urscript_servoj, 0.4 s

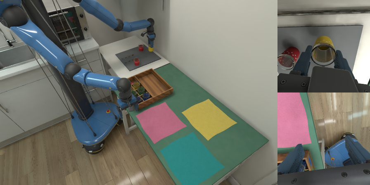R joints -7 35 60 0 -95 -143, 636 -151 162, 0 0 -100, -50 -87 0, 94. L joints 60 36 50 0 -85 -13, 361 695 110, 1 0 -100, 73 -69 1, 53. Torso joints 774. Base. Camera 1019 -601 920, -39 58 -71, 87 49 -7
servoj([-0.1162, 0.6174, 1.0426, -0.0012, -1.6614, -2.5034]) # right
rq_move(0) # right
servoj([1.0432, 0.6202, 0.8758, 0.0065, -1.4908, -0.2288]) # left
rq_move(112) # left
set_torso([0.774])
set_base([0.000, 0.000, 0.0000])

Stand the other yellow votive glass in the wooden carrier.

servoj([-0.1153, 0.6169, 1.0436, -0.0006, -1.6617, -2.5042]) # right
servoj([1.0284, 0.5669, 1.1073, 0.0063, -1.6684, -0.2215]) # left
rq_move(124) # left
set_base([0.000, 0.000, -0.0004])
